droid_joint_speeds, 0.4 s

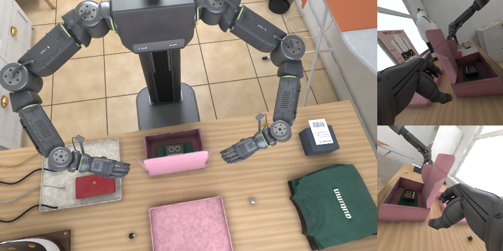R joints 71 60 -86 85 146 -50 -64, 524 -203 165, -10 47 -88, 47 80 37, 52, tips 13 8 105, 17 72 105, 3 73 105, -10 73 102, -23 72 92. L joints 70 57 -84 79 146 -56 -67, 534 204 166, -12 -47 -88, -42 83 -38, 52, tips 12 -7 105, 17 -72 106, 4 -73 105, -10 -73 102, -23 -75 92. Torso joints 730. Base. Camera 745 -7 1035, -36 8 -93, 16 99 2

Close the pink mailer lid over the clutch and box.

[-0.31, -0.03, 0.37, -0.02, -0.05, 0.12, 0.64, 0.33, 0.000, 0.000, 0.000, 0.000, 0.000, 0.000, 0.000, 0.000, 0.000, 0.000, 0.000, 0.000, 0.000, 0.000, 0.000, -0.32, 0.00, 0.39, 0.04, -0.07, 0.15, 0.66, 0.33, 0.000, 0.000, 0.000, 0.000, 0.000, 0.000, 0.000, 0.000, 0.000, 0.000, 0.000, 0.000, 0.000, 0.000, 0.000, -0.002, 0.000, 0.000, 0.000]
